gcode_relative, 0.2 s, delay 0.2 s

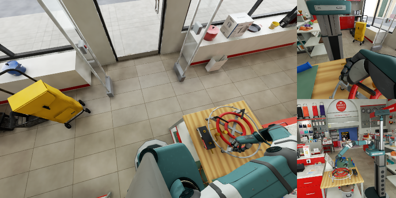R 526 66 160, -24 -59 -77, -84 52 -13, 0, tips 14 29 125, 20 43 116, 5 43 115. Base. Head 77 66. Camera -47 231 921, 9 40 -91, 98 -22 0

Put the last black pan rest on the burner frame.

G91 G1 X0.1 Y-0.5 Z-4.6 A0.0 B0.0 C0.0 S0.6
